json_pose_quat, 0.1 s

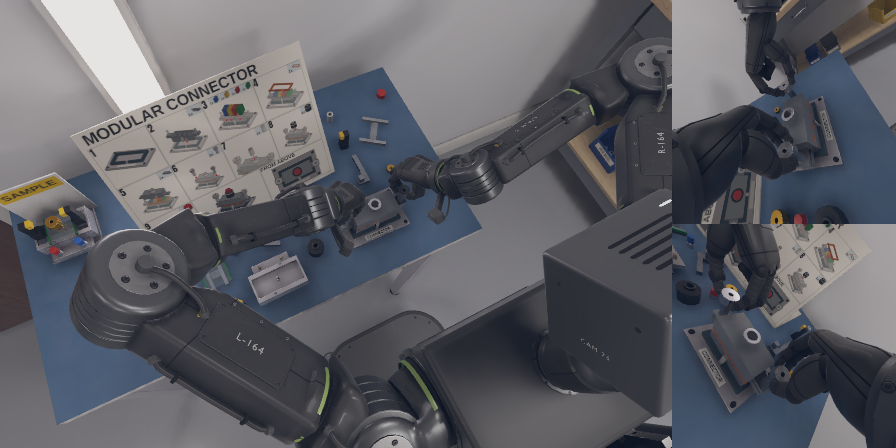R 402 -70 940, 0 0 -100, 93 36 0, 17, tips 13 25 104, 20 54 104, 5 55 105, -9 35 47, -18 35 43. L 403 61 940, -1 1 -100, -39 92 1, 17, tips 12 -25 104, 20 -54 105, 5 -55 105, -8 -35 47, -18 -35 43. Base. Camera 151 245 1711, 30 -19 -94, -44 -90 4
{"right": {"position": [0.402, -0.070, 0.940], "rotation": [0.002, -0.566, -0.825, -0.001], "gripper": 0.017, "thumb": [0.013, 0.025, 0.104], "index": [0.020, 0.054, 0.104], "middle": [0.005, 0.055, 0.105], "ring": [-0.009, 0.035, 0.047], "little": [-0.018, 0.035, 0.043]}, "left": {"position": [0.403, 0.061, 0.940], "rotation": [0.003, 0.199, -0.980, -0.004], "gripper": 0.017, "thumb": [0.012, -0.025, 0.104], "index": [0.020, -0.054, 0.105], "middle": [0.005, -0.055, 0.105], "ring": [-0.008, -0.035, 0.047], "little": [-0.018, -0.035, 0.043]}, "base": [0.000, 0.000, 0.000]}

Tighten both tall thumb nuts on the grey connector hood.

{"right": {"position": [0.402, -0.071, 0.941], "rotation": [0.002, -0.641, -0.767, 0.000], "gripper": 0.002, "thumb": [0.015, 0.042, 0.098], "index": [0.019, 0.047, 0.102], "middle": [0.005, 0.046, 0.101], "ring": [-0.009, 0.035, 0.048]}, "left": {"position": [0.406, 0.060, 0.941], "rotation": [0.000, 0.113, -0.994, -0.001], "gripper": 0.002, "thumb": [0.014, -0.042, 0.098], "index": [0.019, -0.047, 0.103], "middle": [0.005, -0.046, 0.101], "ring": [-0.009, -0.036, 0.047]}}
